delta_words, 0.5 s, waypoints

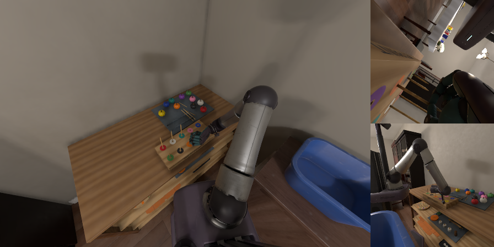R 21 640 415, -97 18 16, -15 5 -99, 0, tips 18 39 106, 19 54 108, 7 44 65, -10 43 57, -22 41 52. Base. Head -8 50. Camera 759, 0 77 64, 100 0 0

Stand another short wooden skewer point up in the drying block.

R right 1 down 11 away 1 tipnear 1 cw 1 tipright 2t500502498i501496498m500500500r500500500l500500500 B500500500
